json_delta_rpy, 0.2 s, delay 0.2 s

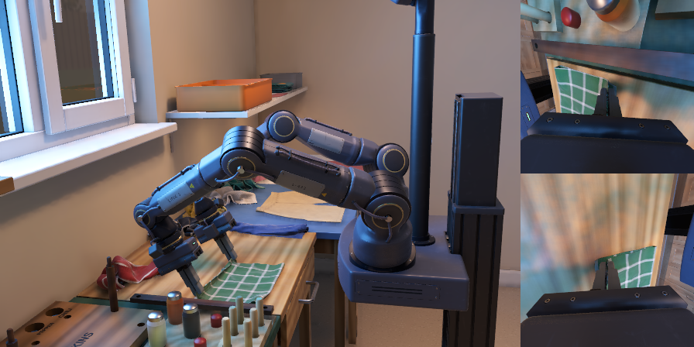R 486 37 788, -47 0 -88, -88 0 47, 3. L 505 261 789, -47 0 -88, 88 0 -47, 2. Base. Camera 41 1355 1353, 25 -94 -23, -97 -25 -4

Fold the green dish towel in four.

{"right": {"position": {"x": 0.2, "y": -0.3, "z": -0.8}, "grip": 0.05}, "left": {"position": {"x": 0.6, "y": 0.4, "z": -0.8}, "grip": 0.05}}
